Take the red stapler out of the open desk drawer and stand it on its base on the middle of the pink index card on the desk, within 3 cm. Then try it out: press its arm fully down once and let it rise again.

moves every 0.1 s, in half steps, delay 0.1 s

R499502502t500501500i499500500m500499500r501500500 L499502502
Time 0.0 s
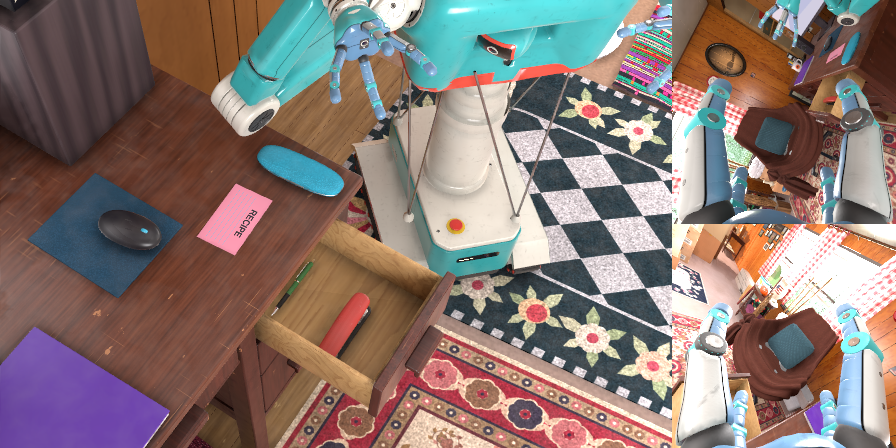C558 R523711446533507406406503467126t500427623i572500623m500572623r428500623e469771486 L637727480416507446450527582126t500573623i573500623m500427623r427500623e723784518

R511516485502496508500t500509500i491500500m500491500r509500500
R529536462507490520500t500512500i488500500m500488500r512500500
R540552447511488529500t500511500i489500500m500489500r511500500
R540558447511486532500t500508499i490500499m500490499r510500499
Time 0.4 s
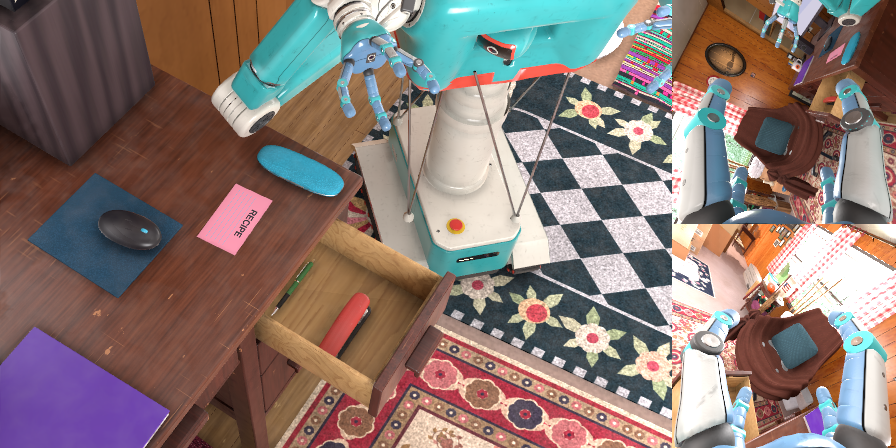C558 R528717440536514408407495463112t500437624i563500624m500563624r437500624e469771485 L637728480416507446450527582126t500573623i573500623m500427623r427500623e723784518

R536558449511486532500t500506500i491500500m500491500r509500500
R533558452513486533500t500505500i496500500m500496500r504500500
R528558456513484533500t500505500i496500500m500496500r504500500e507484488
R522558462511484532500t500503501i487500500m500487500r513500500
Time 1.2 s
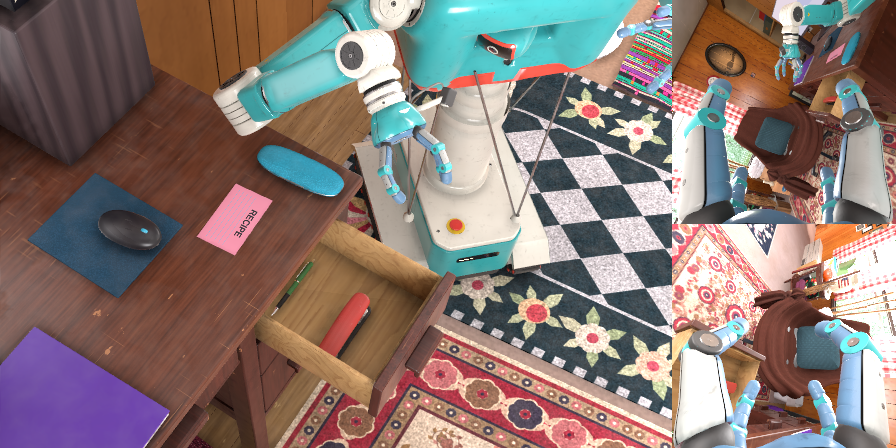C558 R539742421539550423429463440090t500446624i550500624m500550624r450500624e470768483 L637728480416507446450527582126t500573623i573500623m500427623r427500623e723784518

R502554473511486532500t500501500
R498554476511484532500
R494552478511484532500
R490550481511486532500e515490483
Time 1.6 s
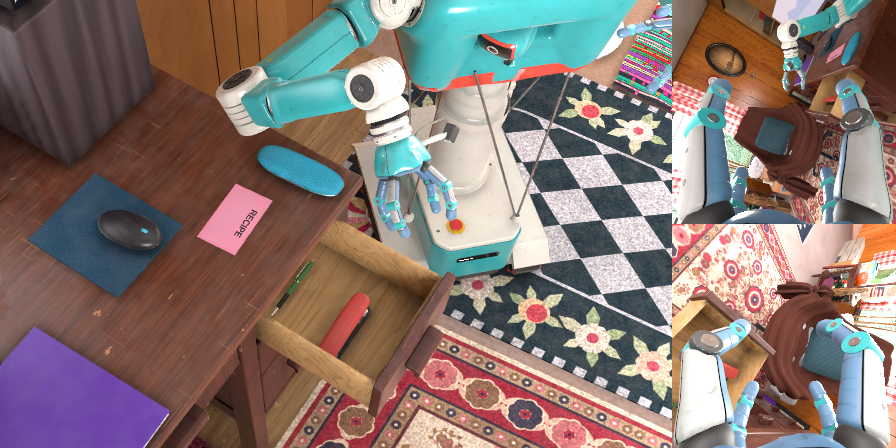C558 R539754415533566433448453429090t500448623i551500624m500551624r449500624e472765481 L637728480416507446450527582126t500573623i573500623m500427623r427500623e723784518

R487548483513486533500e516490481
R484548484513486533500
R480546483511486532500
R476544486511486532500
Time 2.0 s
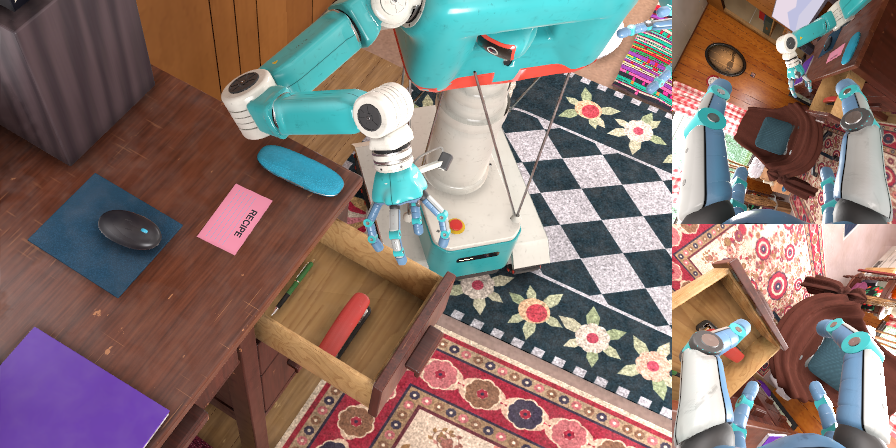C558 R536765411522579443468450419090t500448623i551500624m500551624r449500624e474763478 L637728480416507446450527582126t500573623i573500623m500427623r427500623e723784518

R473544487513486533500
R471544486512486535500
R470542487510484534500
R467540490511484532500
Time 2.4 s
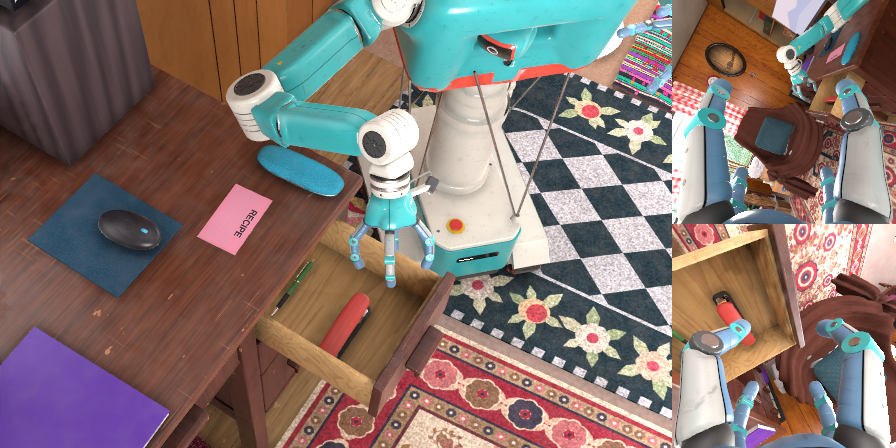C558 R530775408506588452490453412090t500448623i551500624m500551624r449500624e477761475 L637728480416507446450527582126t500573623i573500623m500427623r427500623e723784518

R464540491511486532500
R460544488511486532500
R460550488511486532500
R459556490511486532500
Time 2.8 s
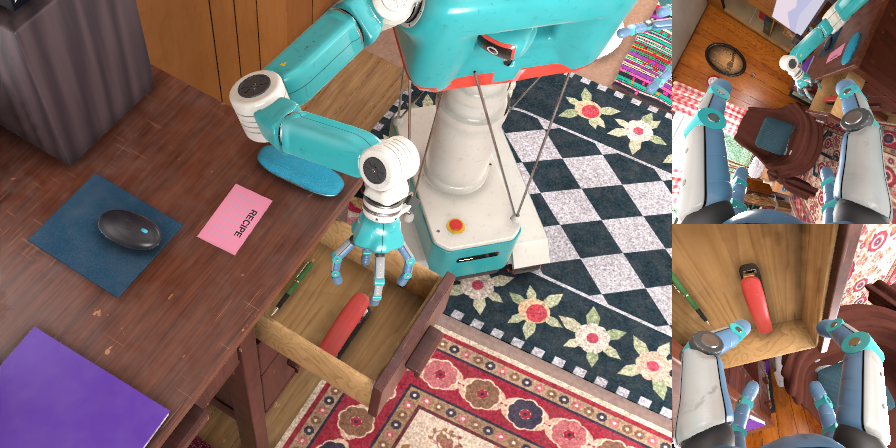C558 R521784405490591460511461408090t500448623i551500624m500551624r449500624e478760474 L637728480416507446450527582126t500573623i573500623m500427623r427500623e723784518

R467558493510488527500
R477558496506494517500
R489542498502498508500
R497520501
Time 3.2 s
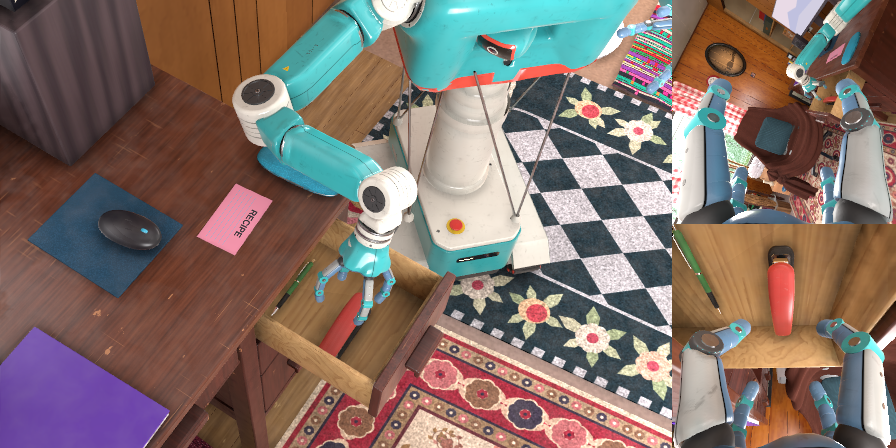C558 R515796404477591465523470407090t500448623i551500624m500551624r449500624e478763474 L637728480416507446450527582126t500573623i573500623m500427623r427500623e723784518

hold
hold
hold
hold
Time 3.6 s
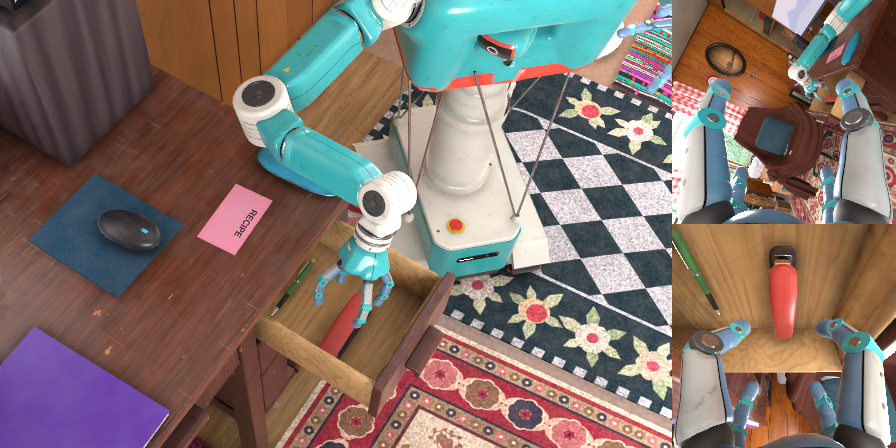C558 R515797404476591465523470407090t500448623i551500624m500551624r449500624e478763474 L637728480416507446450527582126t500573623i573500623m500427623r427500623e723784518

hold
hold
hold
hold
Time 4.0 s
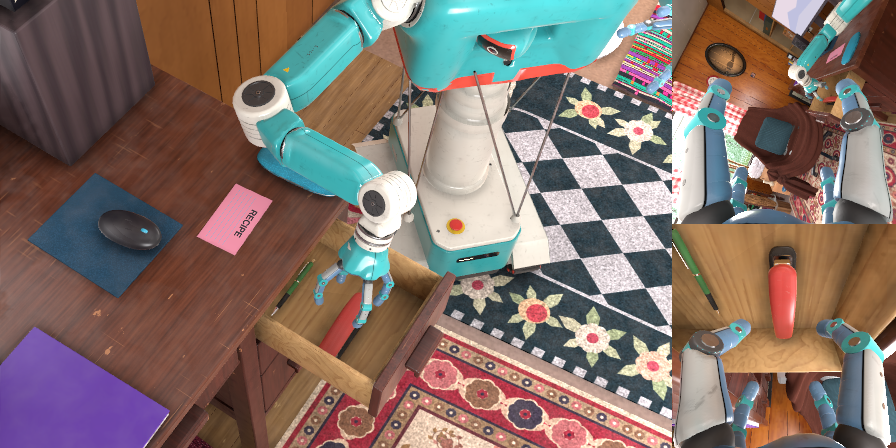C558 R515797404476591465523470407090t500448623i551500624m500551624r449500624e478763474 L637728480416507446450527582126t500573623i573500623m500427623r427500623e723784518

Re497482501
Re495466501
Re492456502
Re495456501
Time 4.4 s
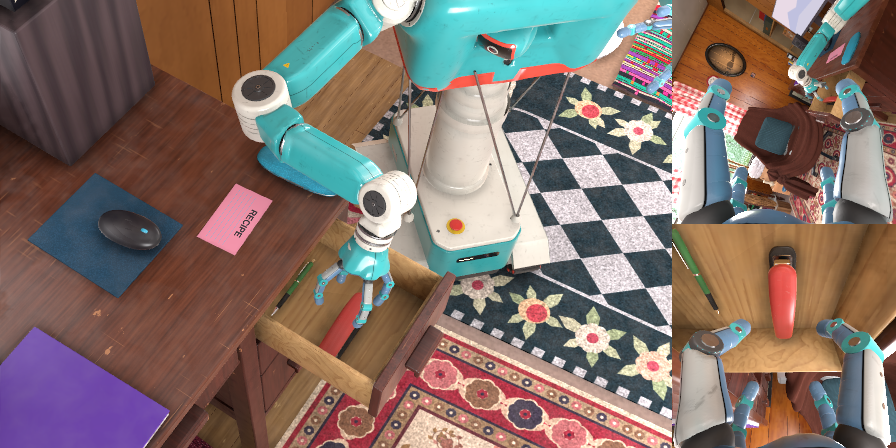C558 R515797404476591465523470407090t500448623i551500624m500551624r449500624e478760474 L637727480416507446450527582126t500573623i573500623m500427623r427500623e723784518

Re496458502
R498498503e499458502 L501500503
Re499474502
hold
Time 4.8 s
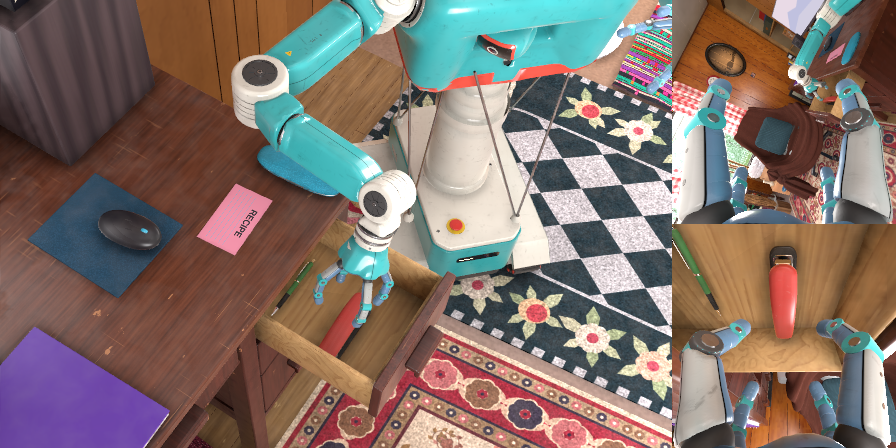C558 R515797404476591465523470407090t500448623i551500624m500551624r449500624e477752474 L637727480416507446450527582126t500573623i573500623m500427623r427500623e723784518

hold
hold
R498532499500498500500t500506500i496500500m500496500r504500500
R496564495
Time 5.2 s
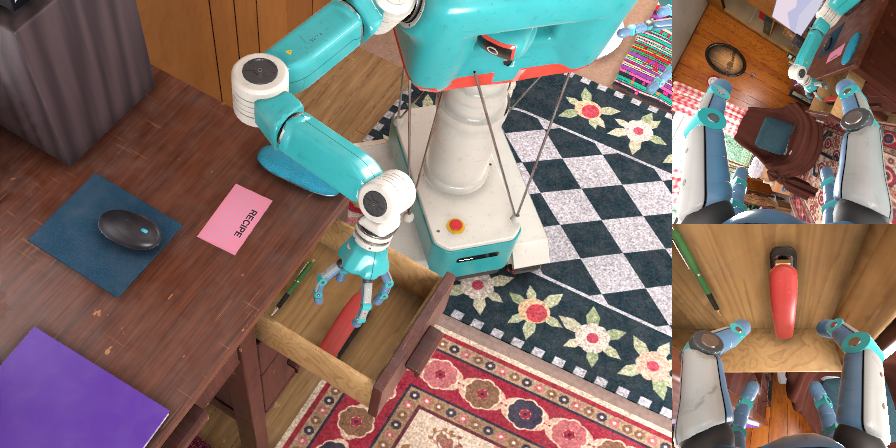C558 R515797404476591465523470407090t500448623i551500624m500551624r449500624e477751475 L637727480416507446450527582126t500573623i573500623m500427623r427500623e723784518

R495580493500498500500
R495580493i496500500m500496500r504500500
R496572495i495500500m500495500r505500500
R497556498t500502500
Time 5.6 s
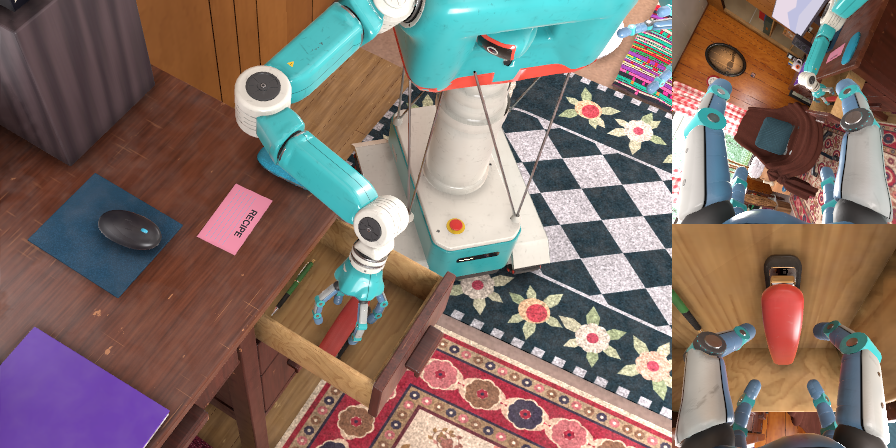C558 R514814402477591465524470408080t500453623i547500624m500547624r453500624e478757474 L637728480416507446450527582126t500573623i573500623m500427623r427500623e723784518

R498534499t500504500i495500500m500495500r505500500
R497518501t500504500i495500500m500495500r505500500
Rt500505500i495500500m500495500r505500500
Rt500505500i495500500m500495500r505500500
